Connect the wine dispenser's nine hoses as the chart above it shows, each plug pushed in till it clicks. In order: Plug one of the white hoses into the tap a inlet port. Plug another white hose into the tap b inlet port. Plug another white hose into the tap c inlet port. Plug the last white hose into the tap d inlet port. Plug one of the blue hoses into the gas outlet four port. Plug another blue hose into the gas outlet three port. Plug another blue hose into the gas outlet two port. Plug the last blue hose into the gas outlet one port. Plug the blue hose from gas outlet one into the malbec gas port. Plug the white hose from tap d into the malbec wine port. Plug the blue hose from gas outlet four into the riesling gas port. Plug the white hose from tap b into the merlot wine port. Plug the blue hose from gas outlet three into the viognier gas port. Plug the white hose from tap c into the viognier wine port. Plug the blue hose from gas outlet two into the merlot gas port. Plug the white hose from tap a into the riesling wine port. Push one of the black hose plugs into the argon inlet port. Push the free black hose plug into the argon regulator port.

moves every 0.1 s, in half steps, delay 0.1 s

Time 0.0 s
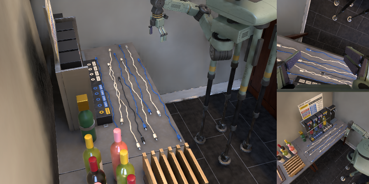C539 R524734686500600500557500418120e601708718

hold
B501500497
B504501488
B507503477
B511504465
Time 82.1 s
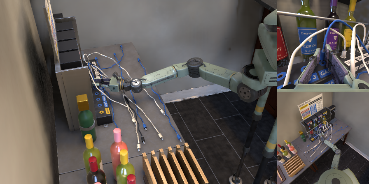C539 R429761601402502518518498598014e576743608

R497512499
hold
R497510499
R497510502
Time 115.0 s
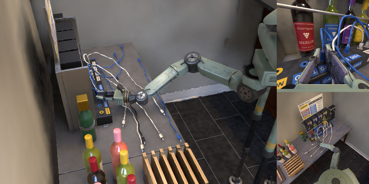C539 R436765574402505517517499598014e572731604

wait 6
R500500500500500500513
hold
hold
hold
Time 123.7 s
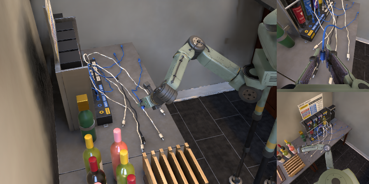C539 R493736525452566558576499565014e562688570

R427480525522474522500e497524523
R430482531521474525500e501528534
R433484536521472525500e504532544
R433488540521472525500e507538553
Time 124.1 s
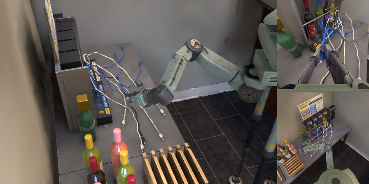C539 R480732530434550557565499576014e561692574

R438492544518472524500e511546560
R441496550517472525500e515556567
R447500556514474529500
R451502560514474529500
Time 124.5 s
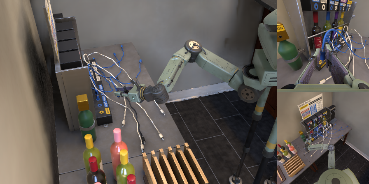C539 R466730540417529548550499587014e563702586

R457504561514472529500
R460508567511472528500
R456516573506468519500
R450524579504464511500
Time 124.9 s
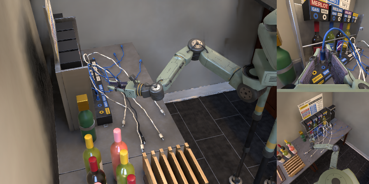C539 R456731556405507530530499595014e574709602

R444546568501462506500
R445570545499462503500
R453590511500464500500
R463596484499466498500
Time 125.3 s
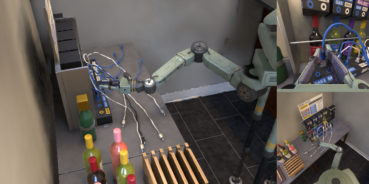C539 R444744565400504504504498600014e579722611

R475584475499478498500
R484564479
R493534488
hold
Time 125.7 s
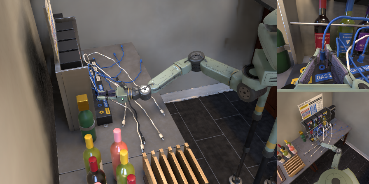C539 R440757562400504495495499600014e577733610

hold
hold
hold
hold
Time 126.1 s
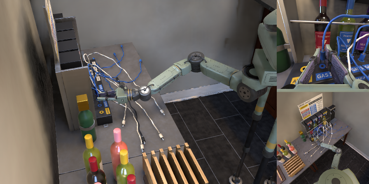C539 R440757562400504495495499600014e577734609

hold
hold
hold
hold
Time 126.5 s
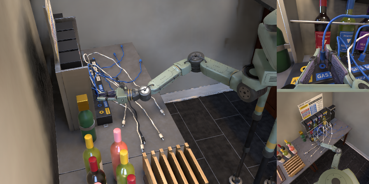C539 R440757561400504495495499600014e577734609

R500510500
R500518500
R500524500501500502500
R500524500
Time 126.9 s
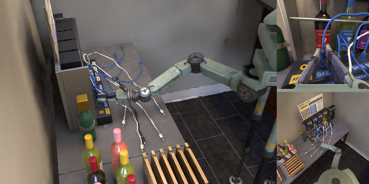C539 R440760561400504495495499600014e577737609

R500526500
R500528500501500497500
R498536501502500495500
R498542501501500493500
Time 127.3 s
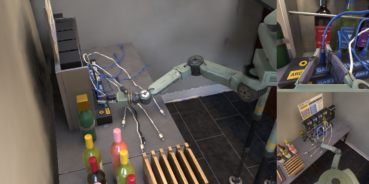C539 R440763561400503495495498600014e577741609

R498550501500500488500
R498560501499500487500
R500554500
R498550501
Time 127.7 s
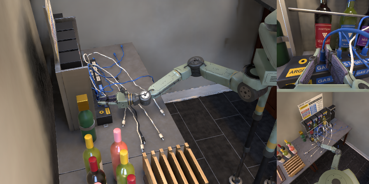C539 R440765561400503495495498600014e577742608

R498534501500500488500
R498518501501500493500
R498504501500500496500
R498496501499500498500
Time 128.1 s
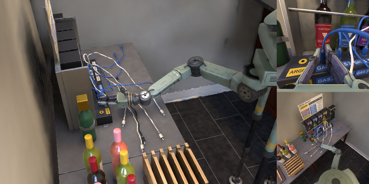C539 R440765561400503495495498600014e577742609

R498492501
hold
hold
hold
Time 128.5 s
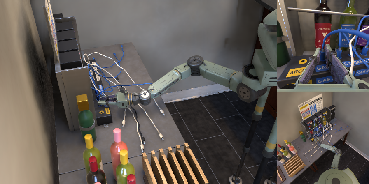C539 R440765561400504495495498600014e577741609

hold
hold
hold
hold
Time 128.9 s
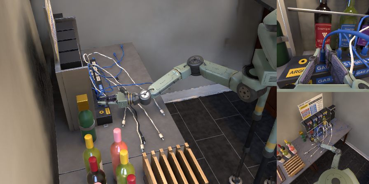C539 R440765561400505495495498600014e577740609

hold
hold
hold
hold
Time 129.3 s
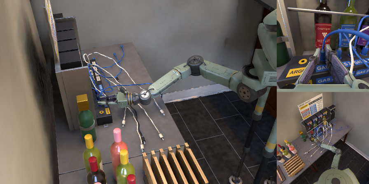C539 R440765561400505495495498600014e577740609

hold
hold
hold
hold
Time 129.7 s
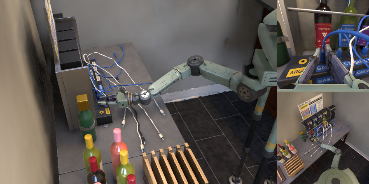C539 R440765561400505495495498600014e577740609

hold
hold
hold
hold
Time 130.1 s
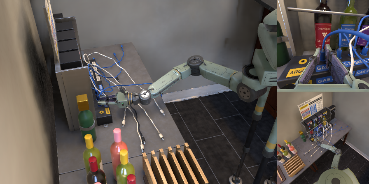C539 R440765561400505495495498600014e577740609

hold
hold
hold
hold
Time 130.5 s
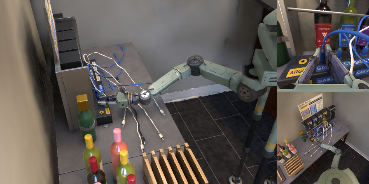C539 R440765561400505495495498600014e577740609

hold
hold
hold
hold
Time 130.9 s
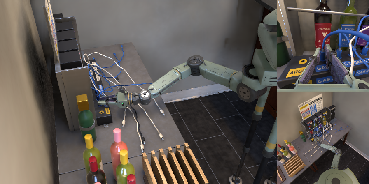C539 R440765561400505495495499600014e577740609

hold
hold
hold
hold
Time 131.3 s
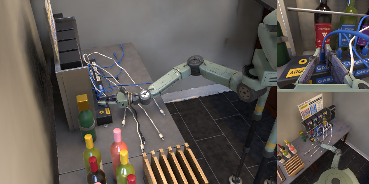C539 R440765561400505495495499600014e577740609

hold
hold
hold
R500498500500500500500
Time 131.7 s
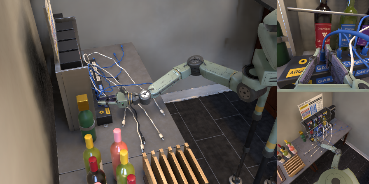C539 R440765561400505495495499600014e577740609

hold
hold
hold
hold
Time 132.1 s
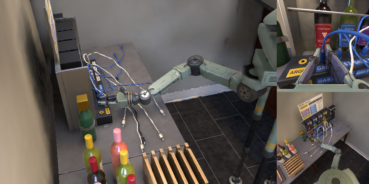C539 R440765561400505495495499600014e577740609

hold
hold
hold
R500500500500500500513
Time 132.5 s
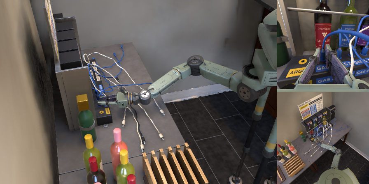C539 R440765561400505495495499600014e577740609

hold
hold
hold
R504500500
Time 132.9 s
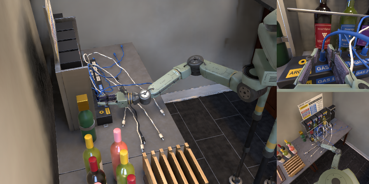C539 R440764562400505495495499600027e577740609

R523494501501500502500
R545486502
R560466505
R565442505
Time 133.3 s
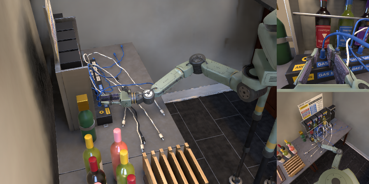C539 R448761562400504495495498600027e583737613

R550418504
R537402504
R538402511
R553410516
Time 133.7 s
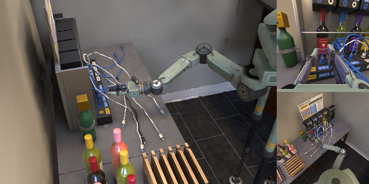C539 R457744563400504495495498600027e589725617

R568424523
R579434529
R586446534
R590454536
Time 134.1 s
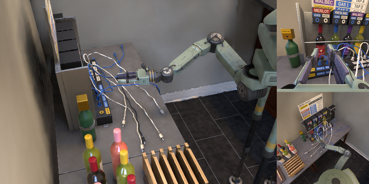C539 R472729568400504495495498600027e603710622

R591456538
R592456537
R587460536
R582462534
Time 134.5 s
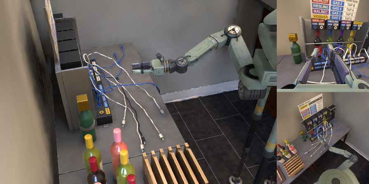C539 R492720576400504495495498600027e626701625

R565470525
R548478519
R522488510
hold
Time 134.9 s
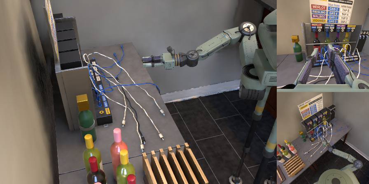C539 R504714581400504495495498600027e645696623

hold
R500500500
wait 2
Re498512505
Re500528512
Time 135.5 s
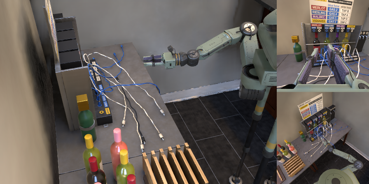C539 R505714581400504495495498600027e646697623

Re498532513
hold
hold
hold
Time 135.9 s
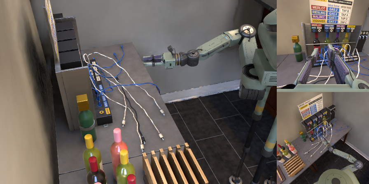C539 R505714581400504495495498600027e646701625

B500500497
B502500487
B504499472
B507499456
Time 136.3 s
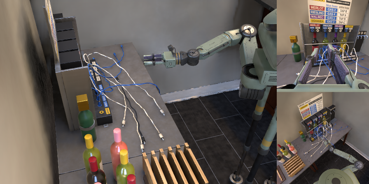C539 R505714585400504497497498600027e647701626

B508498443
B509498435
B510498431
B510498433
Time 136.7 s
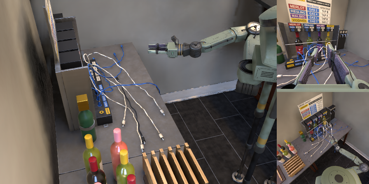C539 R514714618401504515515498599027e659701633

B509498437
B508498446
B506499457
B504499471
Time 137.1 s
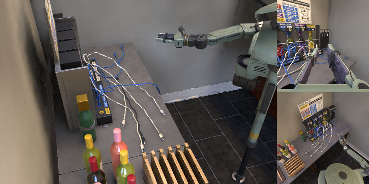C539 R529714652406504533533498594027e677701639

B502500487
hold
hold
hold
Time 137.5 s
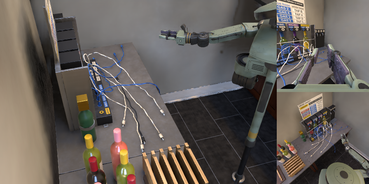C539 R531714656406504535535498594027e678701639

hold
hold
R499500507490502503500
R501500513479506507500
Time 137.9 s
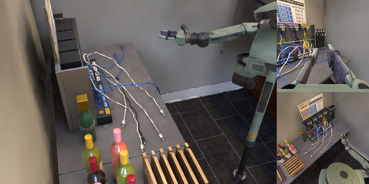C539 R531714656407504536536501593027e678702640

R501500518471508510500
R500500521466510510500
R501502522465510511500
R501502522465510511500
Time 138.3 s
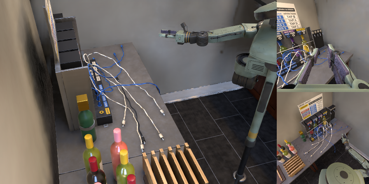C539 R531714660409506541541525588027e677705641

R501504522463512512500
R501504522463512512500
R503504521466512513500
R503504521466512513500
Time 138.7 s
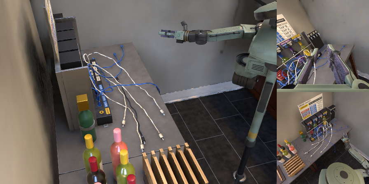C539 R532715665411510545544548576027e676708643

R502506520466512513500
R501506518466512513500
R503506517466512513500
R504506519465512515500
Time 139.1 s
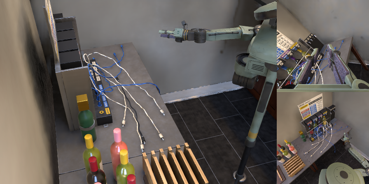C539 R532716669414514550544569557027e675713645

R504506519465512515500
R503508517466514513500
R503508514466514513500
R504508516467514514500
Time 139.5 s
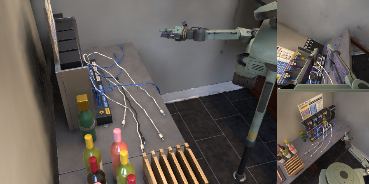C539 R533718673418519554540587529027e672720647

R504510516467514514500
R503510514467514514500
R503510514467514514500
R504510511467514514500
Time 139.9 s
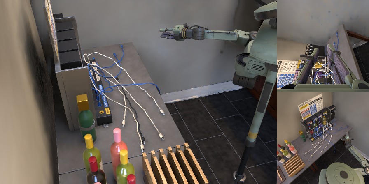C539 R534720676422524557531595502027e670726649

R504510511467514514500e487514505
R504510511467516514500e490516506
R504510511468516513500
R503512510467516514500
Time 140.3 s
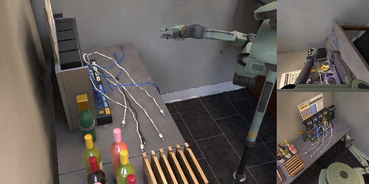C539 R535722678425530559521595479027e668729650

R505512509467516514500
R505512509468516513500
R504512507468516513500
R503514505468518513500
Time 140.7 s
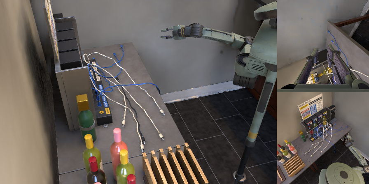C539 R536725680428537559506587452027e663735652

R505514504468518513500e486510503
R505514504468518513500
R505512504468518513500
R505514504468518513500
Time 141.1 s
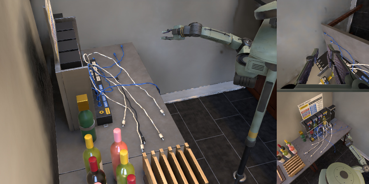C539 R537727681432543559492576435027e661737652

R504514502468520513500
R504514500470520512500
R504512500468520513500
R504512500468520513500e483510503
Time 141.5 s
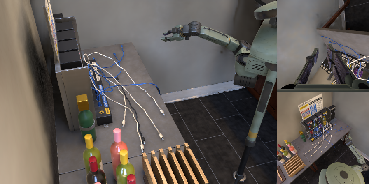C539 R538730681436550558475557422027e657741653

R503514498470520512500e483506503
R505514497470520512500e485508502
R504514495469520511500
R504514495469522511500
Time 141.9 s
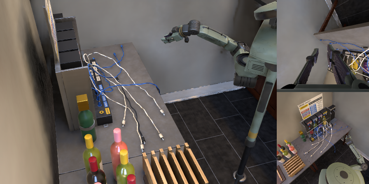C539 R539733681439557554458535416027e654744653

R503512494469522511500
R503512494469522511500
R505512493469522511500
R505514493471524510500
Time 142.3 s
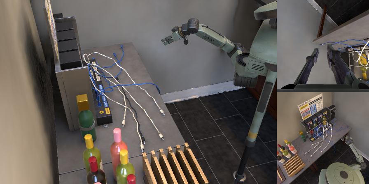C539 R539736679442565550443512419027e650747654

R504512491471524510500e485506502
R503510489471522510500e487506501
R505512488470524508500e482506501
R505512488470524508500e479506500
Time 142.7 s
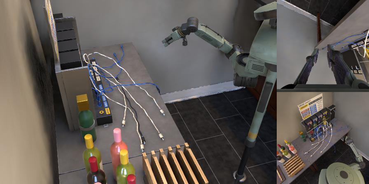C539 R541739677446572544428488432027e646749654

R504512486470524508500e479506500
R504510486472524507500e484506500
R504510486471526505500e482504501
R503508485471524505500e495492503
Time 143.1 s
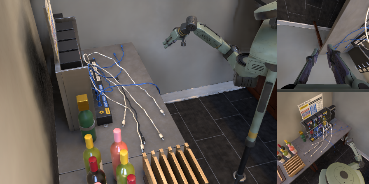C539 R541741674450578537418471451027e642751654

R505508484471526505500e505480504
R506508483471526505500e514474504
R504508482472526504500e514472504
R504506482472526504500e504480502
